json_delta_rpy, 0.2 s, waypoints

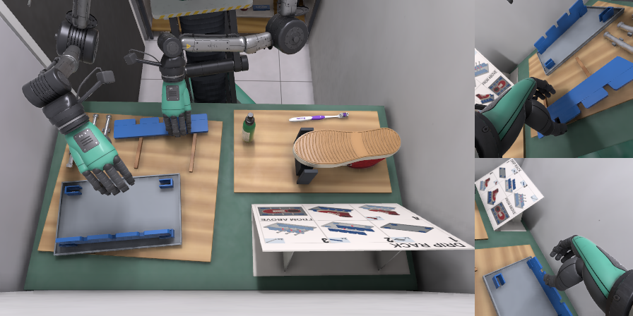R 519 -249 229, 27 12 -95, 85 44 30, 40, tips 15 19 124, 21 74 126, 4 74 125, -12 75 122, -28 77 109. L 312 -134 63, -1 1 -100, -99 15 1, 71, tips 15 -4 124, 21 -90 126, 4 -90 126, -13 -91 122, -28 -93 108. Base. Camera 782 -60 911, -35 9 -93, 19 98 3

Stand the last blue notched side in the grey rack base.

{"right": {"position": {"x": 0.0, "y": -0.1, "z": 0.2}, "thumb": {"thumb_x": -0.1, "thumb_y": 0.3, "thumb_z": 0.0}, "index": {"index_x": 0.0, "index_y": -0.1, "index_z": 0.0}, "middle": {"middle_x": 0.0, "middle_y": 0.2, "middle_z": 0.0}, "ring": {"ring_x": 0.0, "ring_y": 0.2, "ring_z": 0.0}, "little": {"little_x": -0.2, "little_y": -0.3, "little_z": -0.2}}, "left": {"position": {"x": 0.1, "y": -0.1, "z": -15.6}, "rotation": {"roll": 0.0, "pitch": 0.0, "yaw": 0.3}, "thumb": {"thumb_x": 0.1, "thumb_y": 0.3, "thumb_z": 0.0}, "index": {"index_x": 0.0, "index_y": 0.2, "index_z": 0.0}, "middle": {"middle_x": 0.0, "middle_y": -0.4, "middle_z": 0.0}, "ring": {"ring_x": 0.0, "ring_y": 0.2, "ring_z": 0.0}, "little": {"little_x": 0.0, "little_y": -0.1, "little_z": 0.2}}, "base": {"forward": 0.0, "left": -0.1, "turn_left": 0.0}}
